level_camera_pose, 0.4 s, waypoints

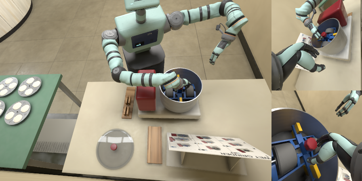R 166 779 472, 0 100 1, 90 0 43, 52, tips 13 7 104, 18 73 105, 4 71 105. L 357 683 591, 4 100 -4, 67 0 74, 37, tips 13 -14 104, 18 -64 105, 3 -64 106. Base. Camera 985, -11 84 52, 99 13 0
R541695368500600501590500543052t500500500i500500500m500500500 L589671398504600496567500574037t500500500i500500500m500500500 B500500500

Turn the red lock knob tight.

R540694374500600500590500543052i499499500m499501500 L589670398504600496567500574037m500501500
